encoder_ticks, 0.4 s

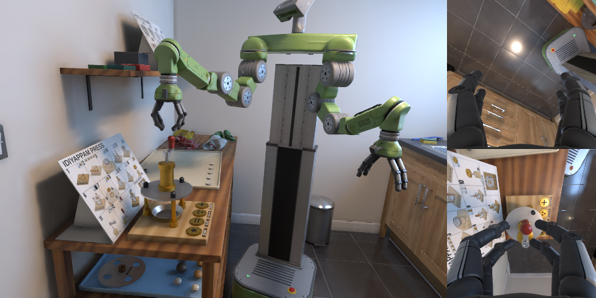R joints 12 44 56 15 115 154 -8, 641 -311 1189, 1 0 -100, -35 94 0, 43, tips 18 -29 147, 18 30 147, -18 21 145, -18 -21 145. L joints 38 -35 86 65 66 -155 81, 358 411 1030, 0 0 -100, -61 -79 0, 126, tips 18 74 147, 18 -74 146, -18 -74 147, -18 74 147. Torso joints 812. Base. Camera 1454 271 1378, -88 -39 -26, -42 91 4
2180,2550,2688,2222,3353,3803,1961,43,18,-29,147,18,30,147,-18,21,145,-18,-21,145,2477,1646,3032,2782,2800,283,2969,126,18,74,147,18,-74,146,-18,-74,147,-18,74,147,812,0,0,2048

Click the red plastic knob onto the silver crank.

2268,2373,2987,2115,3297,3865,1817,71,18,-43,147,18,43,147,-18,42,146,-18,-42,146,2476,1649,3030,2780,2799,283,2969,126,18,74,146,18,-75,146,-18,-74,147,-18,74,147,812,0,0,2048
